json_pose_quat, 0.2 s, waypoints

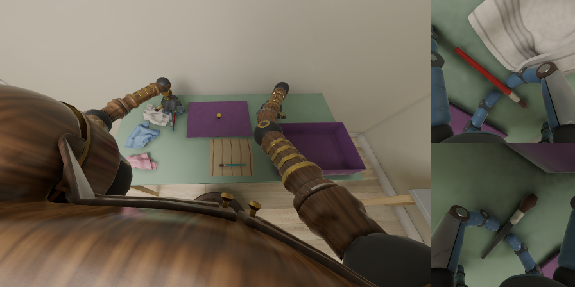R 828 -150 799, 0 0 -100, -3 100 0, 25, tips 0 -23 162, 146 0 157, 0 22 162, -146 0 157. L 666 517 799, 0 0 -100, -30 95 0, 24, tips 0 22 162, 144 0 160, 0 -22 162, -146 0 157. Base. Head 17 63. Camera 97 22 1680, 43 13 -89, 29 -96 0
{"right": {"position": [0.828, -0.150, 0.799], "rotation": [0.000, 0.014, -1.000, 0.001], "gripper": 0.025, "thumb": [0.000, -0.023, 0.162], "index": [0.146, 0.000, 0.157], "middle": [0.000, 0.022, 0.162], "ring": [-0.146, 0.000, 0.157]}, "left": {"position": [0.666, 0.517, 0.799], "rotation": [0.001, 0.151, -0.989, -0.001], "gripper": 0.024, "thumb": [0.000, 0.022, 0.162], "index": [0.144, 0.000, 0.160], "middle": [0.000, -0.022, 0.162], "ring": [-0.146, 0.000, 0.157]}, "base": [0.000, 0.000, 0.000], "head": [0.298, 1.100]}

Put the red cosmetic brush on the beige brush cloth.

{"right": {"position": [0.828, -0.150, 0.797], "rotation": [0.001, 0.014, -1.000, 0.002], "gripper": 0.018, "thumb": [0.000, -0.019, 0.163], "middle": [0.000, 0.018, 0.163]}, "left": {"position": [0.665, 0.517, 0.797], "rotation": [0.001, 0.149, -0.989, -0.001], "gripper": 0.017, "thumb": [0.000, 0.018, 0.163], "index": [0.146, 0.000, 0.158], "middle": [0.000, -0.018, 0.163]}}
